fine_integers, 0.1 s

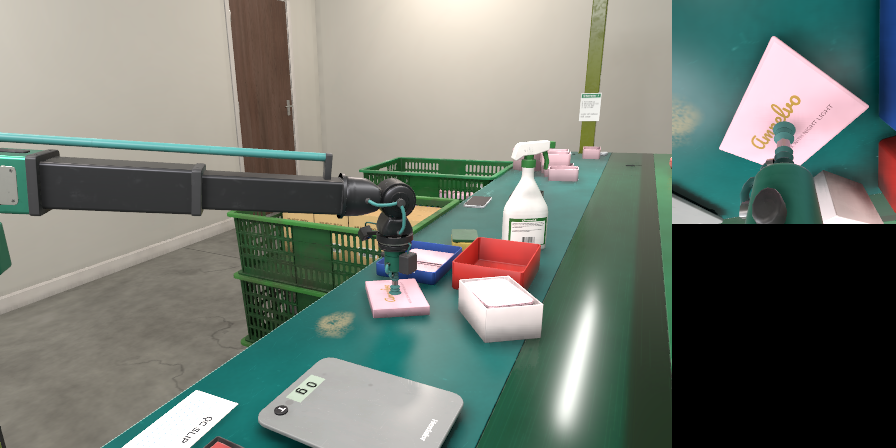R 742 605 15, 0 0 -100, 17 98 -1, 0. Camera 1119 -194 407, -52 81 -27, 85 52 -4
74222,60498,1462,-2733,-31282,78,0

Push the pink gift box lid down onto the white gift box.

74221,60502,1822,-2734,-31279,62,0
